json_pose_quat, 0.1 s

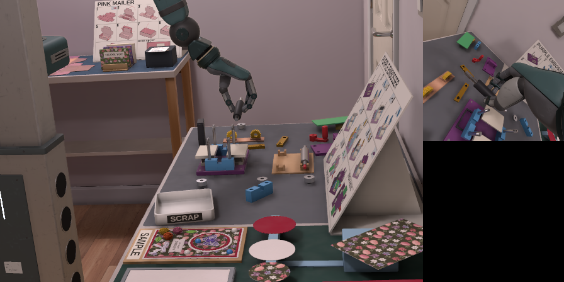R 115 -552 129, 1 -4 -100, 6 -100 4, 15, tips 16 30 124, 24 60 125, 7 60 125. Base. Camera -1610 -859 591, 93 21 -30, 19 -98 -8
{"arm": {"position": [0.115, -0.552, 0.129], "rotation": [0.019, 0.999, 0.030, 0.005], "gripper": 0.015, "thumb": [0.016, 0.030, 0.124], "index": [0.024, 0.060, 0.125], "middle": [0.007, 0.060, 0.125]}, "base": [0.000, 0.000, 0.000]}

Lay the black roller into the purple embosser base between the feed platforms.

{"arm": {"position": [0.134, -0.525, 0.130], "rotation": [0.016, 0.999, 0.030, 0.018], "gripper": 0.000, "thumb": [0.018, 0.055, 0.115], "index": [0.022, 0.047, 0.120], "middle": [0.006, 0.049, 0.120]}}
